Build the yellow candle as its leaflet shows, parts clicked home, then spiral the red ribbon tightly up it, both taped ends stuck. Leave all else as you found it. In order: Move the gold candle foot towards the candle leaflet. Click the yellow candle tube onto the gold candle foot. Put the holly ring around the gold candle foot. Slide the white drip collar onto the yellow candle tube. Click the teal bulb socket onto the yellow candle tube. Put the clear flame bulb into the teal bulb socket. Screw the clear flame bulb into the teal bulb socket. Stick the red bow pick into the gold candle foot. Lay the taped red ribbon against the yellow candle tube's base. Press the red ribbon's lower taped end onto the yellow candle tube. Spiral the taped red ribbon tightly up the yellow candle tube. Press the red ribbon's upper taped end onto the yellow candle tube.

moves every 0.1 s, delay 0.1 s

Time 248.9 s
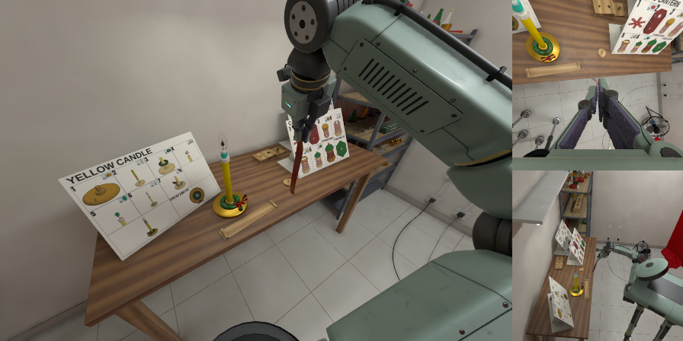C536 R527545350513588545585467540002e573539270

B494533490
B494535489
B494538488
B494540488
B493542487
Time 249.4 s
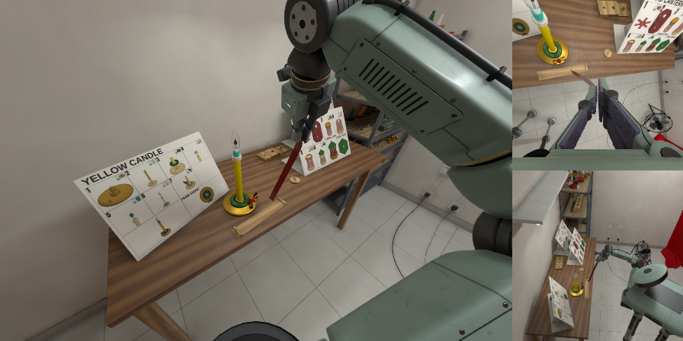C536 R527545350512588545585467540002e573539270

B493542487
B493544486
B493544486
B493544487
B493543487
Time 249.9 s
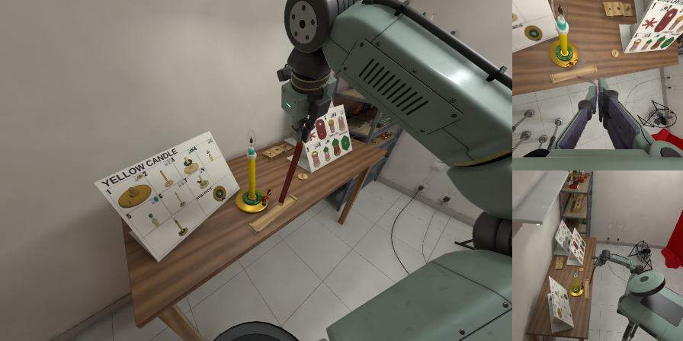C536 R527545350513588545585467540002e573539270

B492543487
B493542487
B493540488
B494537488
B494535489
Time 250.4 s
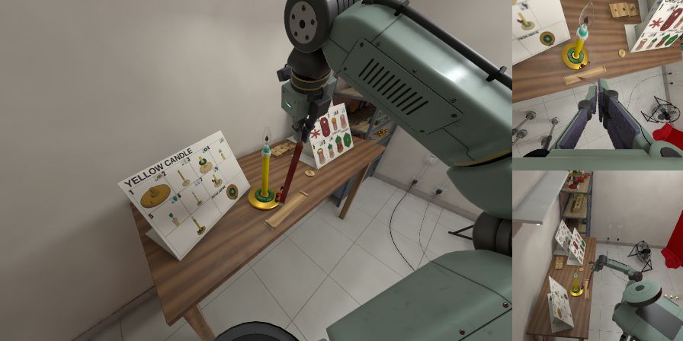C536 R527545350513588545585467540002e573539270

B495532490
B495530491
B495527492
B496523493
B497519494
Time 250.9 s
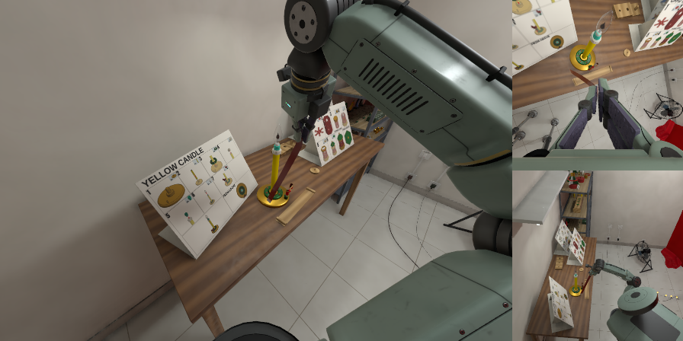C536 R527545350513588545585467540002e574539270

B498514496
B498510497
B499507498
hold
hold
